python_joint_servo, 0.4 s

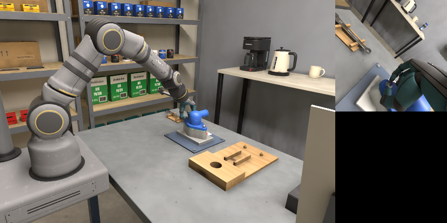R joints 12 32 18 97 -30 18 26, 594 31 893, -1 1 -100, 100 0 0, 8, tips 14 24 90, 16 53 92, 6 37 63. Torso joints 513. Base. Camera -43 -661 1266, 57 75 -34, 80 -60 2
arm.servo_j([0.209, 0.553, 0.309, 1.687, -0.523, 0.314, 0.451])
arm.gripper.move(0.008)
arm.move_thumb(0.014, 0.024, 0.090)
arm.move_index(0.016, 0.053, 0.092)
arm.move_middle(0.006, 0.037, 0.063)
torso.move(0.513)
base.move(0.000, 0.000, 0.000)

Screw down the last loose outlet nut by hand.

arm.gripper.move(0.002)
arm.move_thumb(0.005, 0.029, 0.090)
arm.move_index(0.023, 0.047, 0.091)
